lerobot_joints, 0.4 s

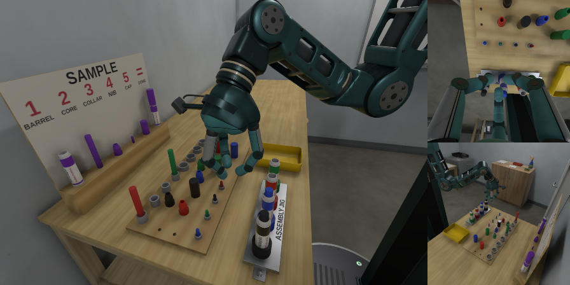R joints -29 8 117 21 -89 152, 389 221 166, 1 1 -100, -44 -90 -1, 21, tips 0 -19 151, 16 9 151, -16 9 151. Torso joints 805. Base. Camera 289 520 406, 35 -79 -50, -93 -36 -6
{"j1.pos": -29.4, "j2.pos": 7.6, "j3.pos": 117.0, "j4.pos": 21.5, "j5.pos": -89.0, "j6.pos": 151.8, "grip.pos": 14, "thumb_x.pos": 0.0, "thumb_y.pos": -19.3, "thumb_z.pos": 151.5, "index_x.pos": 15.9, "index_y.pos": 9.2, "index_z.pos": 150.9, "middle_x.pos": -15.8, "middle_y.pos": 9.1, "middle_z.pos": 150.9, "t1.pos": 805.0, "forward.pos": 0.0, "left.pos": 0.0, "turn_left.pos": 0.0}

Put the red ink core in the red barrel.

{"j1.pos": -26.5, "j2.pos": 21.8, "j3.pos": 94.1, "j4.pos": 21.4, "j5.pos": -81.2, "j6.pos": 149.5, "grip.pos": 16, "thumb_x.pos": 0.0, "thumb_y.pos": -20.5, "thumb_z.pos": 152.2, "index_x.pos": 17.2, "index_y.pos": 9.8, "index_z.pos": 151.9, "middle_x.pos": -17.1, "middle_y.pos": 9.7, "middle_z.pos": 151.9, "t1.pos": 805.0, "forward.pos": 0.1, "left.pos": 0.0, "turn_left.pos": 0.0}
